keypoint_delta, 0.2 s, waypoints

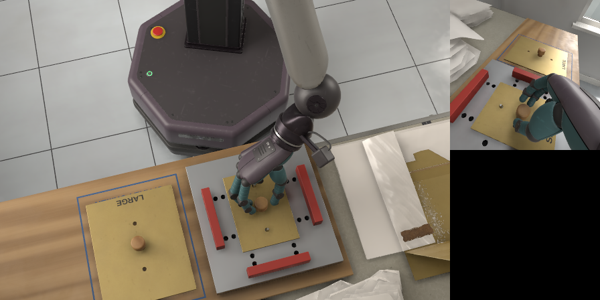R 73 1029 334, 13 92 -38, -96 2 -27, 30, tips 16 28 124, 23 72 124, 4 73 124, -10 40 66, -22 39 60. Camera 1094, 0 92 39, 100 0 0

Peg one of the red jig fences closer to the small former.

R514470503505500502489500498t499492500i500500501m502500501r500500500l501500499
